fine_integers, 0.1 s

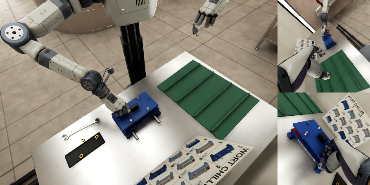R 509 -216 85, 0 0 -100, 77 64 0, 12, tips 17 28 107, 17 66 107, 7 44 74, -10 40 66, -21 40 59. L 388 243 347, 0 0 -100, -37 93 0, 70, tips 15 -5 125, 24 -89 125, 6 -89 125, -10 -40 66, -22 -40 59. Base. Camera 898 -171 745, -57 9 -82, 29 95 -10
50930,-21622,8546,13356,28408,-4,1230,1728,2752,10655,1737,6614,10744,661,4351,7380,-985,4044,6562,-2124,3956,5925,38768,24284,34726,-5905,30840,-11,6982,1473,-452,12475,2361,-8947,12543,627,-8922,12539,-970,-4039,6578,-2176,-3954,5920,0,0,0

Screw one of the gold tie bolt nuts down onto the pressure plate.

50950,-21622,8525,13603,28290,-5,501,1728,3238,10653,1735,6135,10742,661,4396,7353,-987,4048,6550,-2099,3959,5927,38788,24294,34732,-5905,30842,-11,7026,1455,-457,12477,2364,-8997,12538,623,-8981,12538,-971,-4039,6582,-2162,-3955,5931,4,-10,2
